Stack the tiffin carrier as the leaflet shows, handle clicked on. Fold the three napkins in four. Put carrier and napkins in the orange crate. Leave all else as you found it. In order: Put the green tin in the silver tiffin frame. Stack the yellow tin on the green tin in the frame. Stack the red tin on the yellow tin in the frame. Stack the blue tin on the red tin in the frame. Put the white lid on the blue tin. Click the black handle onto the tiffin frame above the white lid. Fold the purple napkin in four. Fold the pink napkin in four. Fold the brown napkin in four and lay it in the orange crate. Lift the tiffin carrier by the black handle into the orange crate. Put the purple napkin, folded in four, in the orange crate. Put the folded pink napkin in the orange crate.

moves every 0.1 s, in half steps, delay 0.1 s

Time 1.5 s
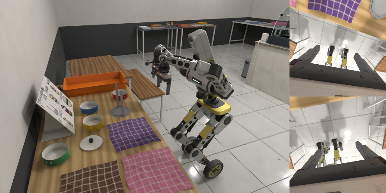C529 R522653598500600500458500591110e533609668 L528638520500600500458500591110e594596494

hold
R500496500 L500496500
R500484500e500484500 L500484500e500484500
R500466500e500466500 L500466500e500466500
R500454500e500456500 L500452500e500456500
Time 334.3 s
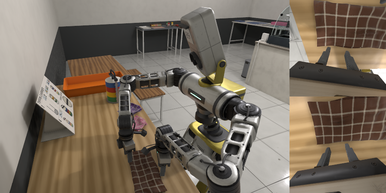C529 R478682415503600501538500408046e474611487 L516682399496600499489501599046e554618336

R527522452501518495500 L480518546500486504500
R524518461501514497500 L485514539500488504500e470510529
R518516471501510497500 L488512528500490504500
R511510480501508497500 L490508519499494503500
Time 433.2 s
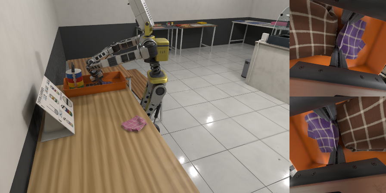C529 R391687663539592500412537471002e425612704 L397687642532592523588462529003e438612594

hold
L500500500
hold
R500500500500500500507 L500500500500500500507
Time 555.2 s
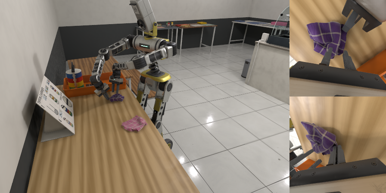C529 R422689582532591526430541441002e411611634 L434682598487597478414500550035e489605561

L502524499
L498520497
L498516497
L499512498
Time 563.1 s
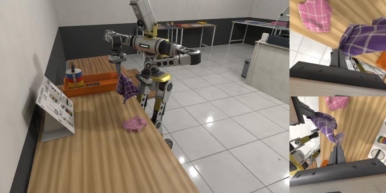C529 R453620550501600500424500436002e430570619 L490652539474597502444484581002e576588536

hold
L500500500500500500518
hold
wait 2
L500500500500500500514
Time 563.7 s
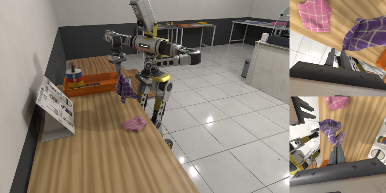C529 R453620550501600500424500436002e430570619 L490652539474597502444484581020e576588536

L502500499500504500500
L502498496500508500500
L504498495498510501500
L504498495497514499500
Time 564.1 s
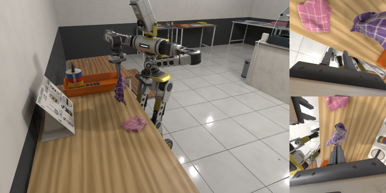C529 R453620550501600500424500436002e430570619 L490652539474597502446484582034e576588536

L507498496496520500500
L508496493496522500500
L509496492497522502500
L509496492498522501500e505494504
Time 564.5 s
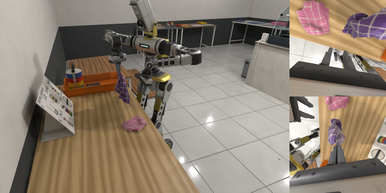C529 R453620550501600500424500436002e430570619 L491652538474597503456486589034e577589537

L509496492496522500500
L508494493496524500503
L508496493496524500500
L509498492496522500504
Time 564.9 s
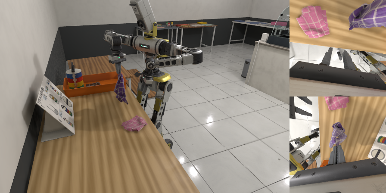C529 R453620550501600500424500436002e430570619 L494651536475597505474488596037e579588538

L508498493497518499500
L507498496498516501503
L503498498498512501500
L503498498498508501500
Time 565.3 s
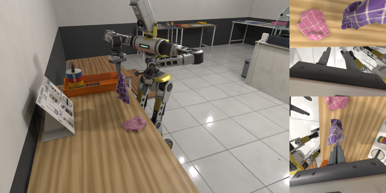C529 R453620550501600500424500436002e430570619 L495650535475597506488490599044e580588538

hold
hold
hold
hold
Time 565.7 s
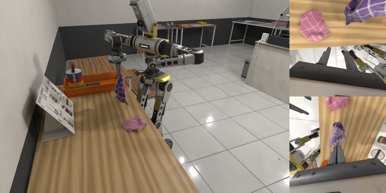C529 R453620550501600500424500436002e430570619 L496650534475597506491491599044e581588538

hold
hold
hold
hold
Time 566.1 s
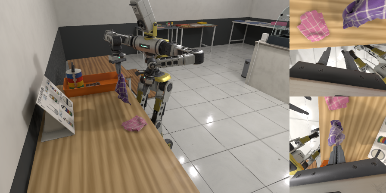C529 R453620550501600500424500436002e430570619 L496650534475597506491491599044e581588538

hold
hold
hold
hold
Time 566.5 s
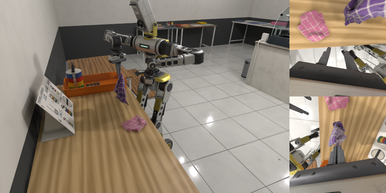C529 R453620550501600500424500436002e430570619 L496650534475597506491491599044e581588538

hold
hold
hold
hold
